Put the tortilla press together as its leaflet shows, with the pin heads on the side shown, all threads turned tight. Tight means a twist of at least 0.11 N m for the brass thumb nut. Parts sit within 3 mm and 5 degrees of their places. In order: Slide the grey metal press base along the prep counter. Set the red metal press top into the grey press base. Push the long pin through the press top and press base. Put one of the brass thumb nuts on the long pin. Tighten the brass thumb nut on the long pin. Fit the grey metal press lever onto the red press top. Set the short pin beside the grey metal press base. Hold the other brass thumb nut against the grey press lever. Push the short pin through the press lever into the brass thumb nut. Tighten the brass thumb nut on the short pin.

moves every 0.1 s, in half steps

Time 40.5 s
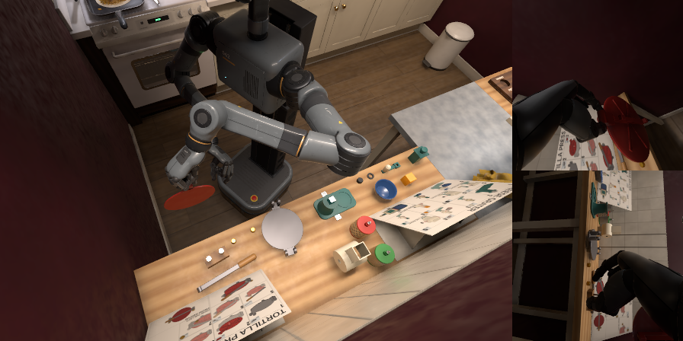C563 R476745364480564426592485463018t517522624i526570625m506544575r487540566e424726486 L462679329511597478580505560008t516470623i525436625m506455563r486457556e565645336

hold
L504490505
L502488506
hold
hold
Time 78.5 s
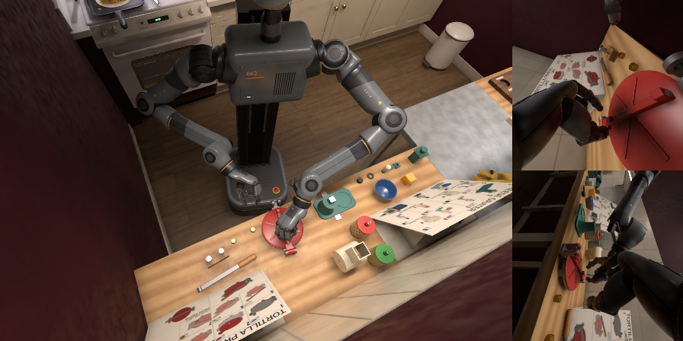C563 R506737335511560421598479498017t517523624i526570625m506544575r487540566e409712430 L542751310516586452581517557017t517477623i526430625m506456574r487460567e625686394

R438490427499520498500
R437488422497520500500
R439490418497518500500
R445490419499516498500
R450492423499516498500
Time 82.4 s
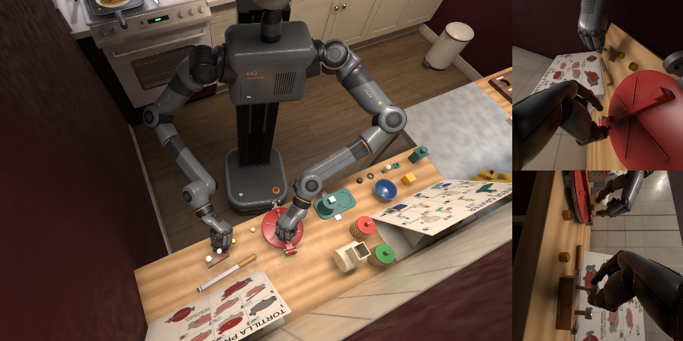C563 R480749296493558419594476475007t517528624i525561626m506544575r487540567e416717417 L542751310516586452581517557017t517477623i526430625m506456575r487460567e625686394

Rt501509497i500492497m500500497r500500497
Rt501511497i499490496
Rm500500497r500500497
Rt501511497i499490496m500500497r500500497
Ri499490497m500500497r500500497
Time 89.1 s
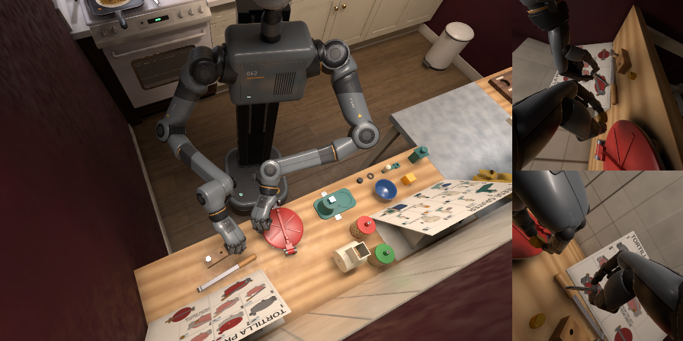C563 R494740294498589454567467434005t516531623i525560625m506545563r486543556e430723403 L520748316530581450559525577005t517469623i525438625m506456566r487458559e607697386

R540510490537528470500 L555462477519468546500i499505499m500500501
R536510491536528471500 L555468477519468546500
R536510491537528473500 L555476477519468546500
R536510491538528471500 L556482478519470546500e536500528
R537510490539530469500t503510498i499489496 L558492477519468546500e533500528
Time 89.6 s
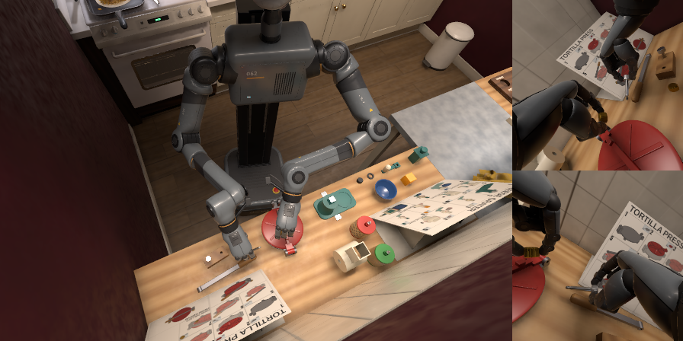C563 R506743292520597490535483408005t516531623i525560625m506545563r486543556e445726395 L535740310499597475517525595005t516469623i525438626m506456567r487458560e618698393

R538512491539530469500 L556498478519468546500
R536514491540530470500 L556506478519468546500
R536514491540530470500 L556512478519470546500
R534518492535528474500 L559522479519470546500
R529524496529522478500 L557528480519468546500
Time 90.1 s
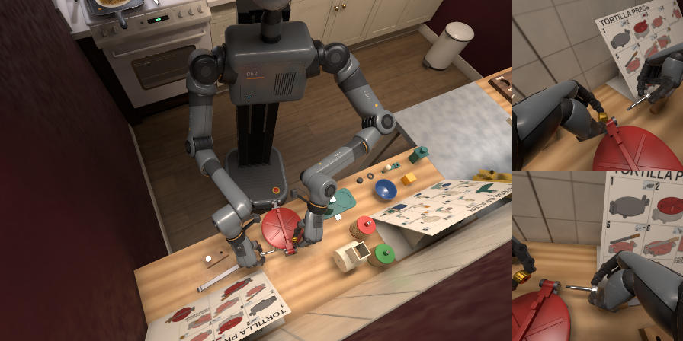C563 R517747291548586515507513401005t517530623i525560625m506545563r486543556e458725389 L549742304463592487481506598005t516469623i525438626m506456567r487458560e624701402

R523530498520516483500 L553538481517470542500
R513536500510508490500e500500500 L544544485515474536500
R506534501503504498500e487498500 L530548490512482526500
R500526500 L512548493505490514500
R500516500 L502542496502496506500
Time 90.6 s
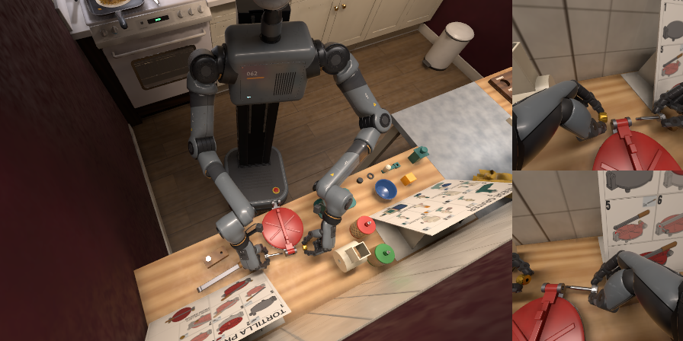C563 R521755290556581519501523403005t517530623i525560625m506545563r486543556e460725389 L558753300440579488463485592005t516469623i525438626m506456567r487458560e623706407

R501508502 L499530498
L497514500
L498506501
hold
hold
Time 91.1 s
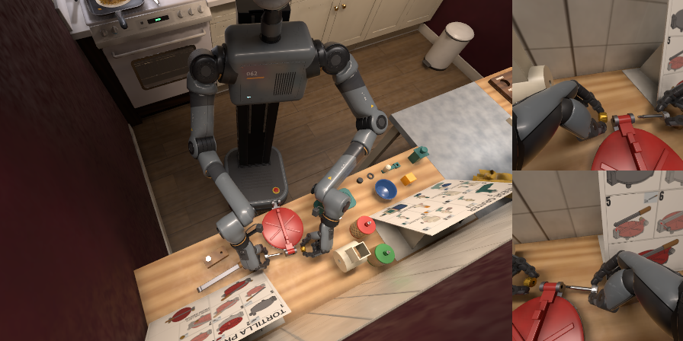C563 R521756290556581519501522403005t517530623i525560625m506545563r486543556e460725389 L558758300439579488462484591005t516469623i525438626m506456567r487458560e622708407

hold
R502500499500498500500 L498502501500498500500
R504502499500496500500 L498504501498496501500
R508502497500492500500 L497508502500494503500
R511502494500490500500 L495508504500494503500
R509502496500492500500 L494510505500492503500
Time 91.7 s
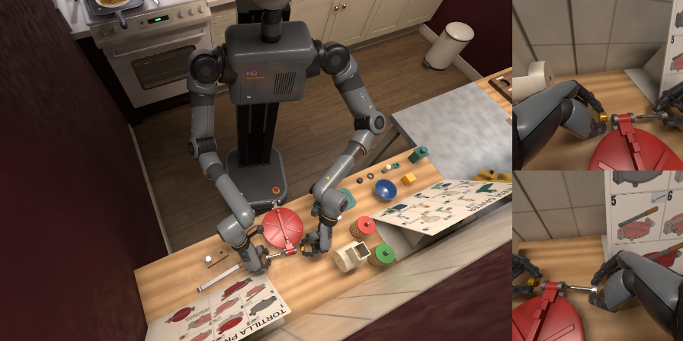C563 R522757290555581522506522403005t517530623i525560625m506545563r486543556e461724387 L557759300439578486459484590005t516469623i525438626m506456567r487458560e621710408

R504502499 L494510505500492503500
R503500500498498501500 L496506505498496501500e498504504
R503498500498498501500 L497502502498498501500
R503498500500498500500
R502500499 L500502500500498500500
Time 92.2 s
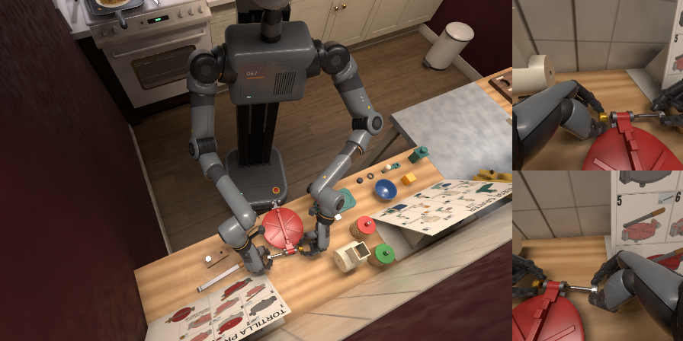C563 R523757290554581523509522403005t517530623i525560625m506545563r486543556e461723386 L556761301438577483456484588005t516469623i525438626m506456567r487458560e620712410

hold
hold
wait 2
R503500500
R507500502498498501500
R510500503
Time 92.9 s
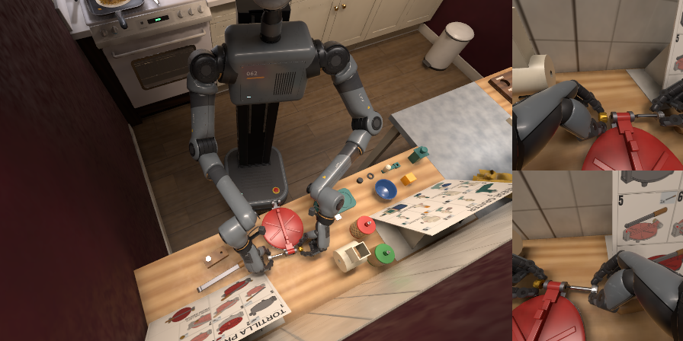C563 R524757289554581523509522403005t517530623i525560625m506545563r486543556e461723386 L556761301439577482455484588005t516469623i525438626m506456567r487458560e619712410

R510498503
R510498503
R508500501
R506500501
hold
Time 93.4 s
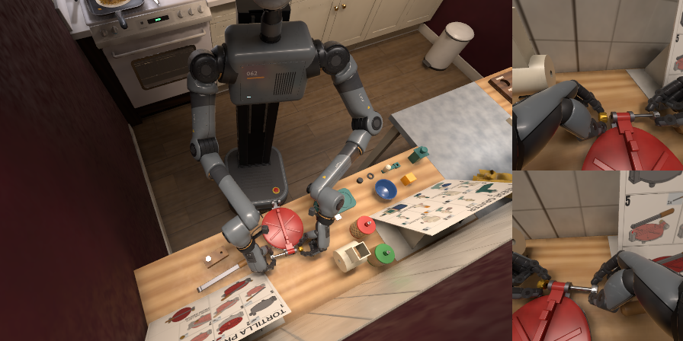C563 R526757290553581523509522403005t517530623i525560625m506545563r486543556e462723386 L556761301439577482455484588005t516469623i525438626m506456567r487458560e619712410

hold
R500500500
R500500497
R501498494
R502498493
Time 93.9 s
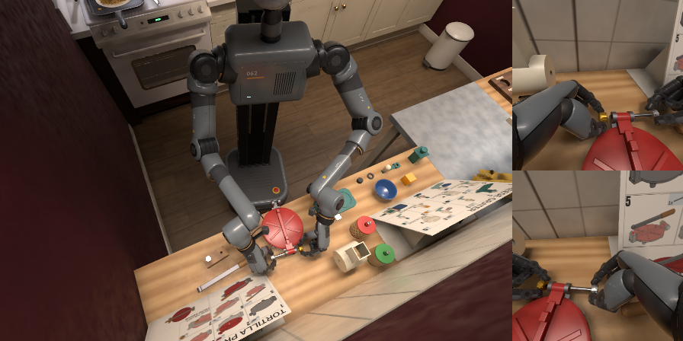C563 R526757289553581523509522403005t516530623i525560625m506545563r486543556e463723385 L556761301439577482455484588005t516469623i525438626m506456567r487458560e619712410

Rt504511497
hold
R500500503
R499500506
R499500506
